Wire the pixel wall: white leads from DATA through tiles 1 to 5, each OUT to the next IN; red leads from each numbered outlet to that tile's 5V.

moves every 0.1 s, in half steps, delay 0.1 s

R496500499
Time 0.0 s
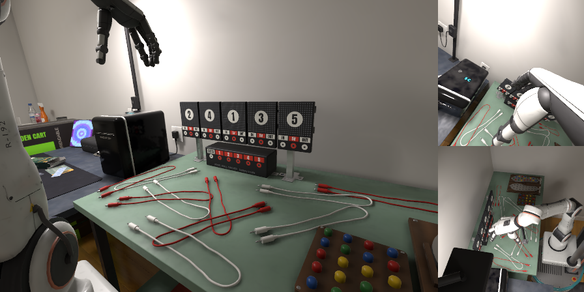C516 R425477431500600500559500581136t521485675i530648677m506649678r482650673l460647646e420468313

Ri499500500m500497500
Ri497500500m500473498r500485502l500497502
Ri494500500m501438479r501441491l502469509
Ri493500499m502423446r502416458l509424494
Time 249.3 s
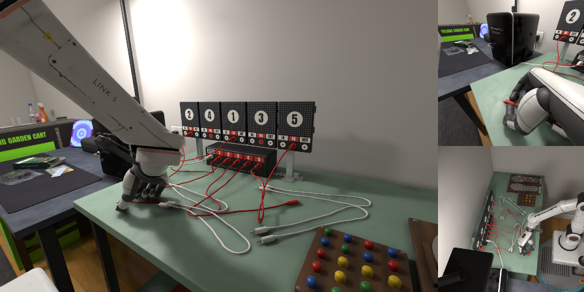C516 R423580385444583498497500600000t525551655i526582657m509562605r486557594l469556584e414457299

Rt499500499i500498499
Rt500503497i501496497m500500497r500500497l501500498
Rt500506496i501493495m500499495r500500496l501501496
R499504502t500507497r500500496
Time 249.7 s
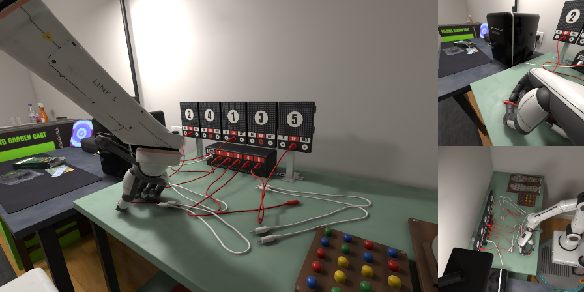C516 R423580385444583498497500600000t525552655i526580657m509562605r486557594l469556584e414457299

Rt500505499i501496498m500500495r500500496l501501496
Rt500504499i500497499m500500495r500500496l501501497
Ri501496499r500500496l501501497
Rt500505498i501495498m500500496r500501496l500501497
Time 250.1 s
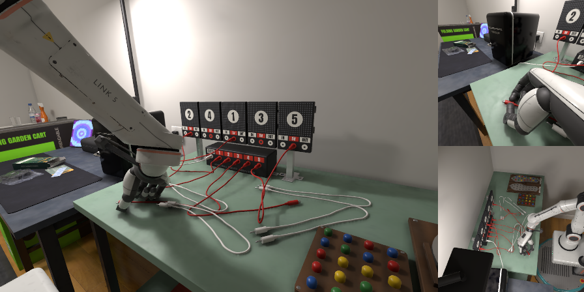C516 R423580385444583498497500600000t525553654i526579656m509561599r486557589l470557579e414457300

Rt500506498i501494497m500500496r500501496l500501497
Rt500507497i501493496m500500496r500501496l500501497
R497500500m500501496r499501496l500501497
R497496500t500508497i501493497r499501497l500501497
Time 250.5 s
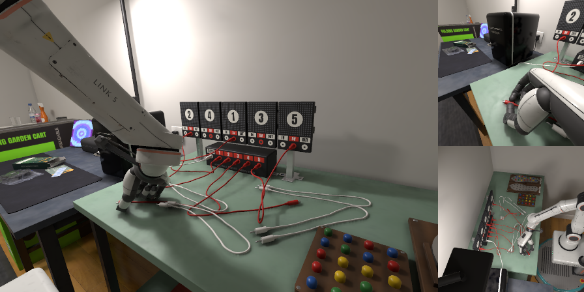C516 R423580385444583498497500600000t525553654i526579656m510561593r486558583l470558575e414457300

R497486500t501506498i501494498m500502498r499502498
R499476502t501504499i501497499m500502498l500500499
R500462503501504498500t501503499m500501499r500502499
R509454504501508498500m500500501r500501500l500499501
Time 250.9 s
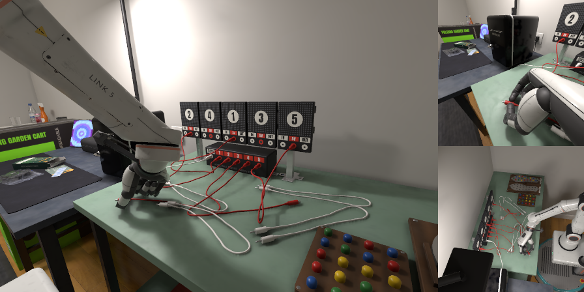C516 R423577385444583499497500600000t524553654i526579657m510563590r486559580l469559572e412457297

R530456514503520495500
R550464526506534495500t501505498i500496498l501500501
R567474533507546493500i500495498m500500499l501501500
R580480535507554490500t501506497i501494497r500501499
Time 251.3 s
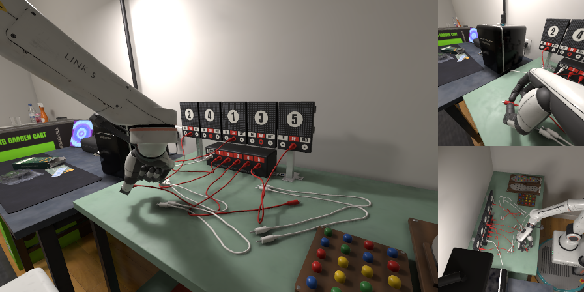C516 R428569387446584507509498600000t525553654i527579657m510563590r486560580l469559573e404457289

R586482535508556489500t501507497m500501499
R587482533507556490500t501508496i501493496
R590482532506556492500
R589480530506558492500i501492496
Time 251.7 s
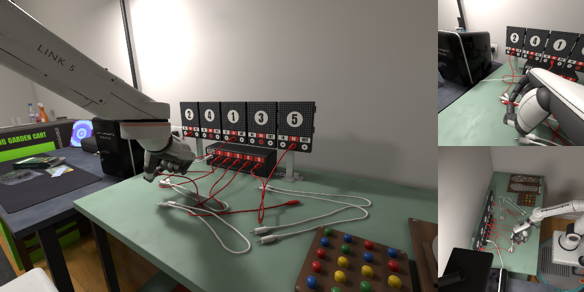C516 R449563397460586533550490586000t525553654i526579657m510564589r486561580l469560573e400458284

R589480524506558492500t502509496
R586480520505558493500
R584480516502560497500
R579478513501558498500
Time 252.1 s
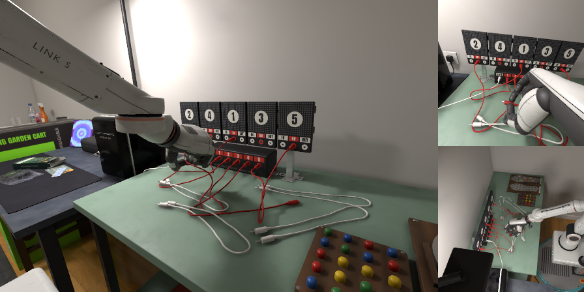C516 R470558404481585549581485557000t525553654i526579657m510564589r486561580l469560573e400458283

R574476506501558498500
R570476501502558501500
R565478495500558503500
R561480490499558504500
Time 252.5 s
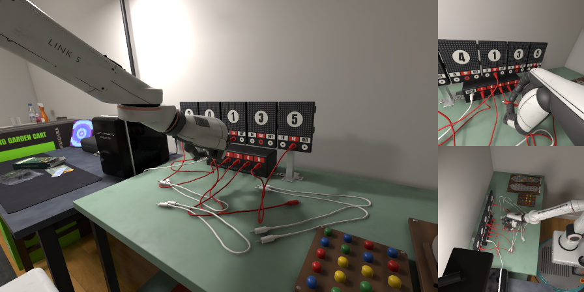C516 R488553405502584554597486519000t525553654i526579657m510564589r486561580l469560573e403458286

R553482484500558507500
R547482482501556508500
R541482478500556510500
R537486475500556510500
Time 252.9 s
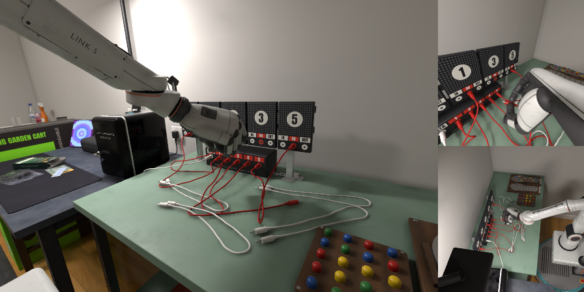C516 R502548401520584550597491477000t525553654i526579657m510564589r486561580l469560573e408457292

R536492484500548510500
R536498501500538510500
R541508529498524506500
R544518551499512502500
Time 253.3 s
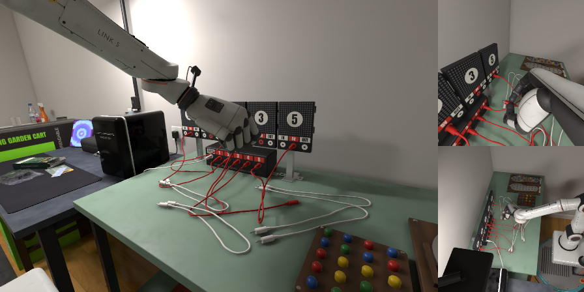C516 R511545398529586543583499444000t525553654i526579657m510564589r486561580l469560573e413458302

R546522560
R539522555
R525516540
R514510525
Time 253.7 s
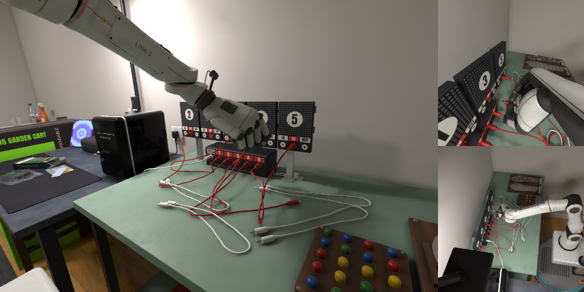C516 R520549408530586540580500440000t525553654i526579657m510564589r486561580l469560573e422461317

R505504511
Rt501507497i501493497l500500499
Rt501505498i501496498m500500499
Rt501504498m499500500l501500500
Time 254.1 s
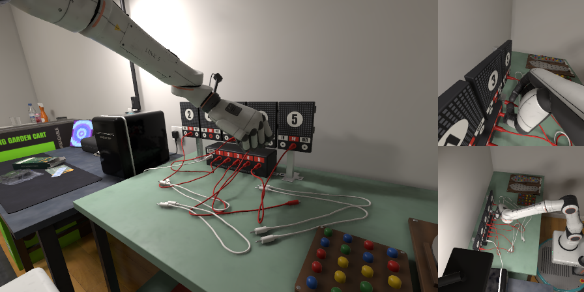C516 R523551412531586540580500440000t525553654i526579657m510564589r486561580l469560573e423463320

Rm500499501r500500501l501499501
Rm500499502
Rl501499501
hold
hold
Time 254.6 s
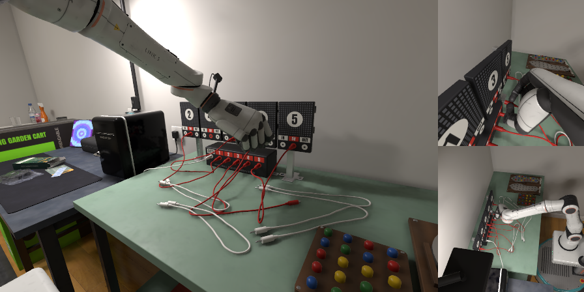C516 R523551412531586541580500440000t525553655i526578657m509563590r486561581l469559573e423463320

R499498504499500502500
R501498508495500504500
R506500512491498506500
R510500514491498506500
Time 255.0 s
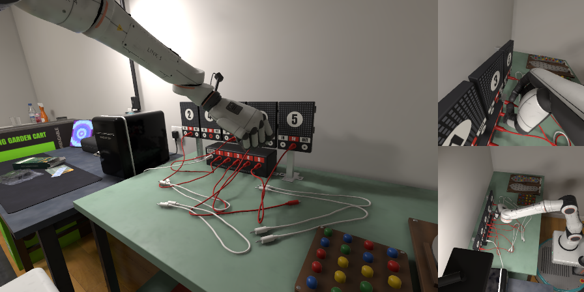C516 R524550413529588538580500440000t525553655i526578657m509563591r486561581l469558573e424463321

R508502513495500504500
R503500510499500502500
R501498506
R499494504
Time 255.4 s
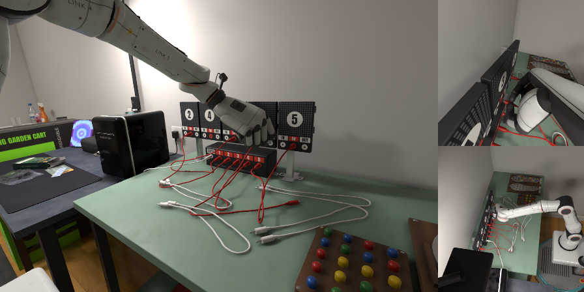C516 R525551416526590535580500440000t525553655i526578657m509563591r486561581l469558573e427465325

R496496502
R496498502
R499500502
R499504502
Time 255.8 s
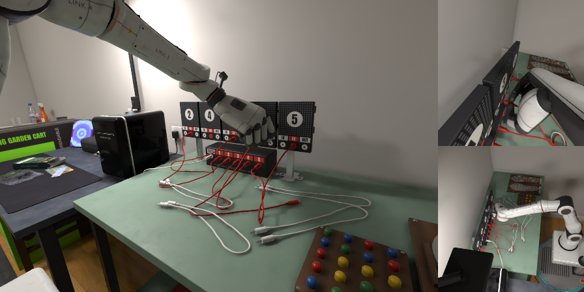C516 R525550416527590536580500440000t525553655i526579657m509563591r486561581l469558573e427465325

R500504500m500500501l500500501
R502504501t501505498i501495498m500501500l500501500
R500502503t501506497i501494497m500501499r499500499
Rt501507497
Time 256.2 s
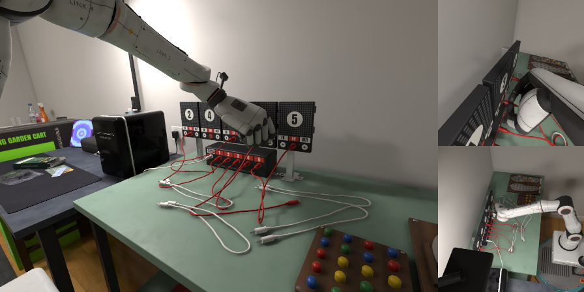C516 R526550416527590536580500441000t525553654i526579657m509564591r486561581l469559573e427465326

Rt502508497i501493496m500500499l500500499
Ri501492496m500500499
Rt502509496
Rt501507497i501493497r500501499
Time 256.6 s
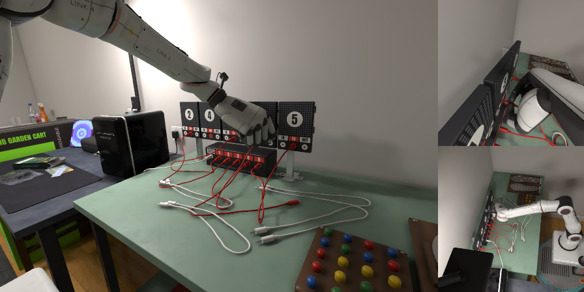C516 R526550417527590536580500441000t525553655i526579657m509564589r485561580l468559572e427465326

Ri501494497
Rt501504498i501496498
Rt501506497i501495497m500499501r500499501l501500501
Rt502510495i502491495m500499502r500499502l501499502
R499500502t502514493i503487493r500500501l501499501
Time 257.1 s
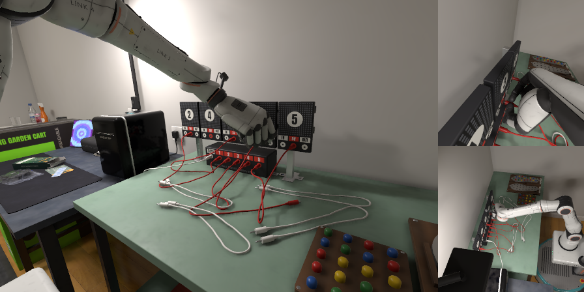C516 R526550417527590536580500441000t525553655i526579657m509564590r486561580l468559573e427465326

R500500503m500501500l501500500
R501500506t502517491i502484490r500501499
R500500507t503519490i502481488
R501498508t505522487i505479486m500500499r500500499l500500499
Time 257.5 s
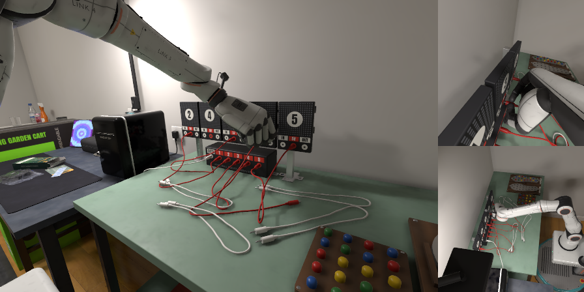C516 R526550417526590536580500440000t524553655i526579657m509564590r486561581l469559573e427466326

R505496511t505525485i505476484
R505496513t506527484i506474482
R503496512
R503496512l501501500
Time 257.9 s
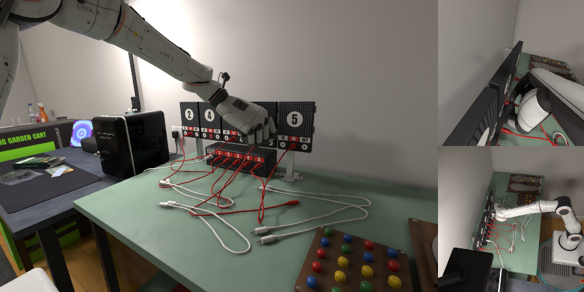C516 R527550418526590535580500440000t524554655i526579657m509564589r486561580l468559572e428466328

hold
hold
R498498503t506525486i505476484
R497498498t503512494i503488493
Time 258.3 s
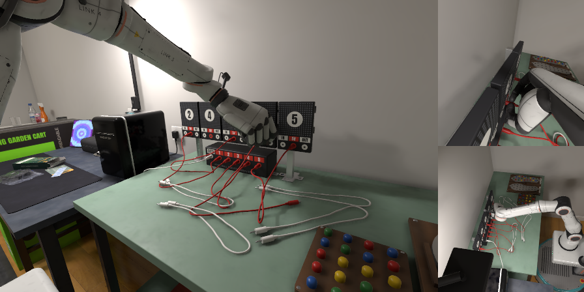C516 R528550419526590536580500440000t523554655i526579657m509564589r486561580l469560572e428467328

R495500497t500499500i500499500
Ri499501500
R496502499t499498500i499502500
R494504498t499497500i499503500
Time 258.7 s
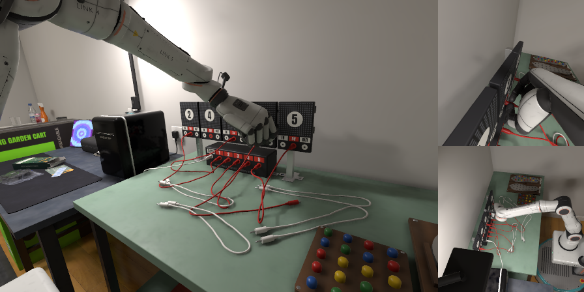C516 R527550418527589536580500441000t524553655i526579658m509564589r486561580l469560572e428466327

R492508494t500496500i500504500
R490510493i499504500
R492508494t500499500
R494506498499498502500m500498507r500499502l501497504
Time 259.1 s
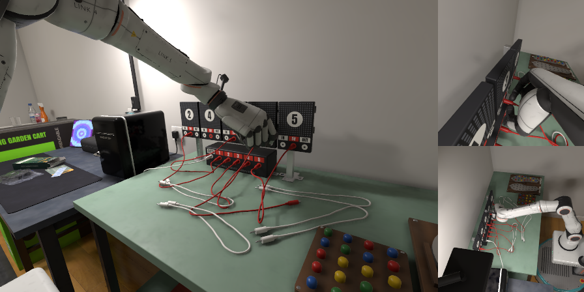C516 R526552417527589536580500441004t524549655i525584658m509564589r486561580l469560572e428466327

Rt500501500i500500499m500499508r500497509l500498504
R497502500500500500500i500499499m500500508r500498506l501497508
Rm500500504l500499504
Rt501500500m499500503r500500503
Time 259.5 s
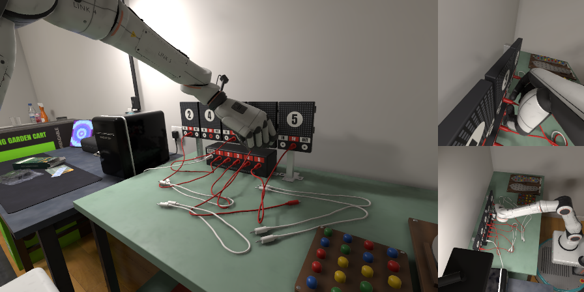C516 R526552417526590536581500441003t524550655i525585657m509563597r486558587l469557577e427466326

Rt501503500i501497500m499499507r500499507l501499505
Rt501505500i501495500
Rm500500505
Rt500499499i500499499
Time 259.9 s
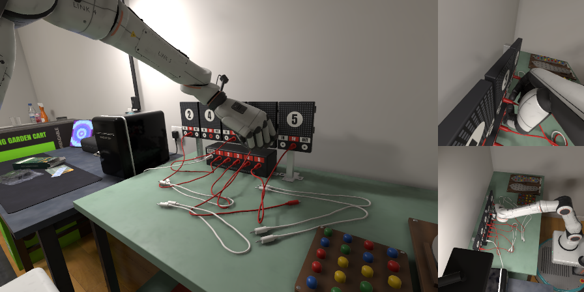C516 R526552417526590536581500441000t525552655i526582658m509562604r486557593l470555584e427466326

Rt501509495i501490494m500500498r500500498l500501499
Rt503520489i504480488m500500495r500500496l501501496
Rt504527484i506474483r500500496
Rm500500495r500500496l501501496
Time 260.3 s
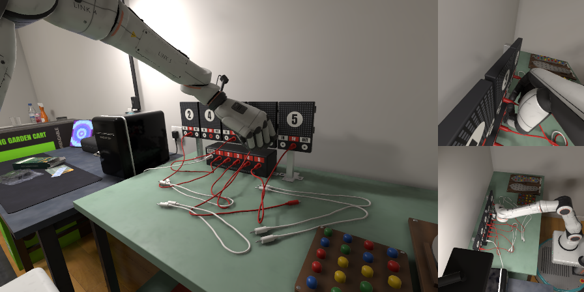C516 R526552417526590536581500441000t525554654i526581656m509562603r486558592l470556583e427466327

Rm500500496r500500496l501501496
Rt503525486m500500496r500500496
Rm500500496r500501496l500501497
Rm500500496r500501496l500501497
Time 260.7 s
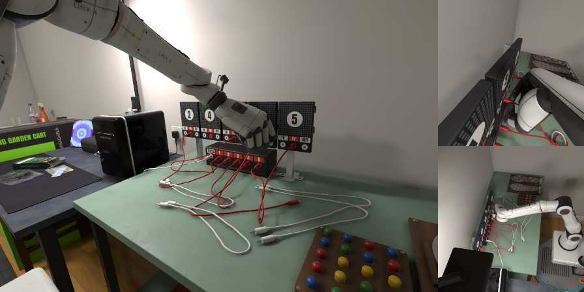C516 R526552417526590536581500441000t525555653i526580656m509562597r486557587l470557578e427466327

R497498500m500500496r499501496l500501497
R499496502m500500496r499501496l500501497
R500496507
R503494512m500501497r500502498l500501498
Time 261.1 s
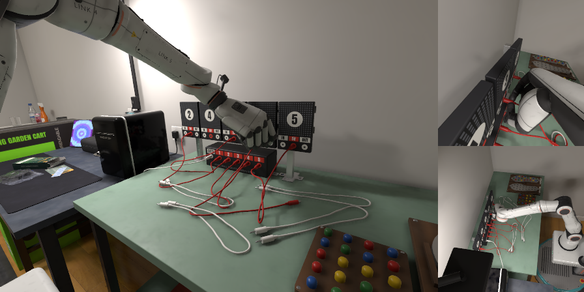C516 R526552417526590536581500441000t524555653i526580656m509562591r486559581l469559574e428466327

R504494515
R506494516
R504496515
hold
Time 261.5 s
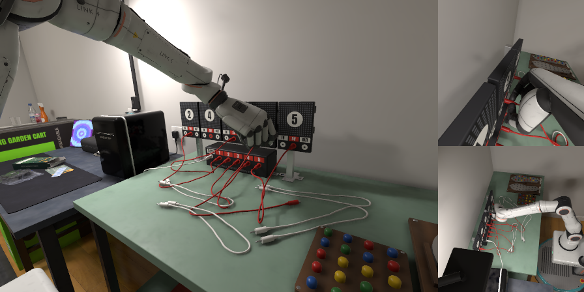C516 R527552418526590536580501440000t521555653i526580655m509563589r486560580l469559572e428466328

hold
R501498508
R498498503
R496498499
R494500498
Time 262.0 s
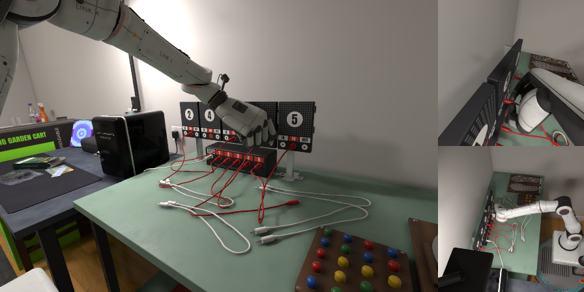C516 R527552418526590536580500440000t521555653i526580655m509563589r486560580l469559572e428466327

R499500502
R501500506
hold
hold
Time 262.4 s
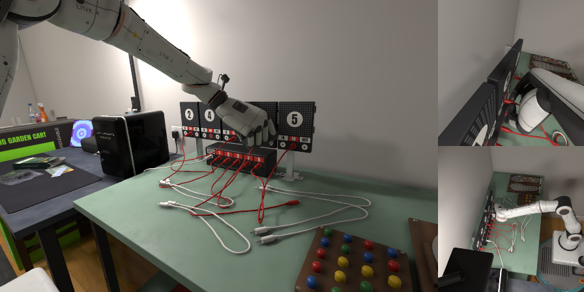C516 R527552418526590536580500441000t521555653i526580655m509563589r486560580l469559572e428466327

Rt504513493i503487493
R499498504t500501500i500499500
Rt500499500i500501500
Rt500499500i499501500
Rt501498499i500501499
hold
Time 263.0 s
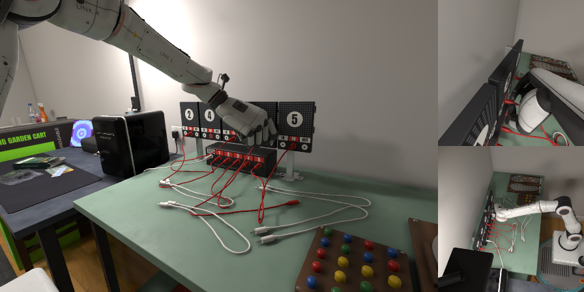C516 R527551418526590536581500441000t520553654i526583656m509563589r486560580l469559572e428466327

R497502500
hold
hold
hold
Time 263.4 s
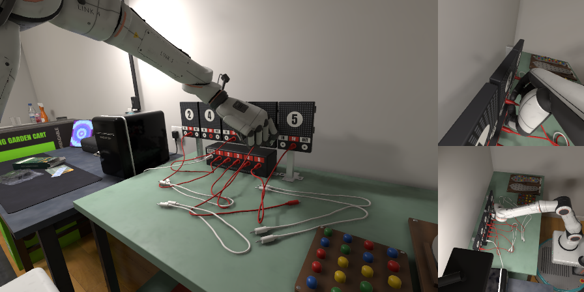C516 R527552418526590536581500441000t521552653i526583655m509563589r486560580l469559572e428466328

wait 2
R496498499r501500500l499500500
R495494497
R490488490
R486482482m500500501r499500501l501500501
R477474474t502499501i500501501m500499508r499500505l502498505
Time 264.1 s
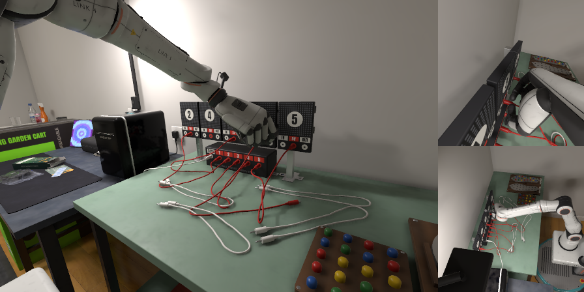C516 R526550417526590536581500441000t521551653i526583655m509563589r487560580l468559572e427466326

R468468465498498499500t502498501m500497510r499498505l502497507
R460470464498490496500t502498501m500498510r500497509l501498504
R452480471499478492500t502498501m500500508r500498507l501497505
R445492480498466489500m500502505r500499507l501498504
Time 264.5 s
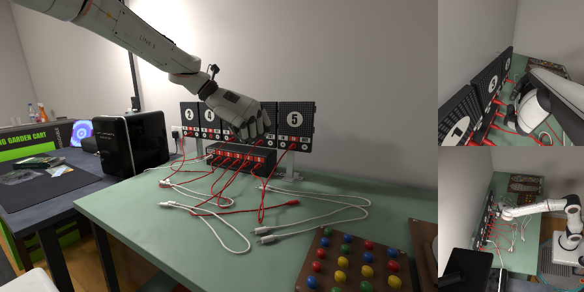C516 R520544411526589536583499444001t523550654i526584656m509560599r486558586l469557578e422461317

R439502489499454487500m500500503r500500503
R436512493500450486500m500501502r500500502l500500502
R432516495502448487500l500501502
R429522496503446490500
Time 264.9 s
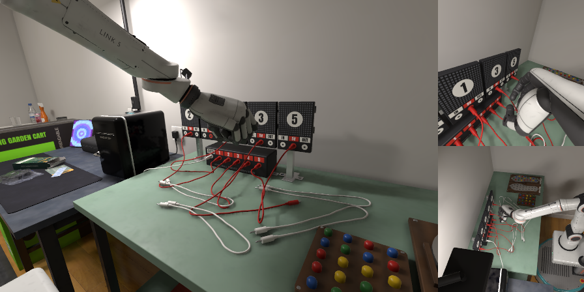C516 R508543408522587544595490472003t524549655i526584656m509561604r486557593l470555582e412458301

R429526496503448492500r500500501l500501502
R426534496503448495500
R424538500502446497500
R424546500500444500500
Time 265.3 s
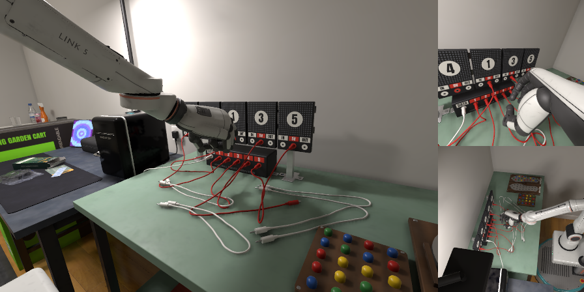C516 R490549408507585552597483516003t524549655i526584656m509562605r486557594l469556585e405457288

R423554501499444504500
R426556504500446507500
R426564504496448512500
R429566503496450517500
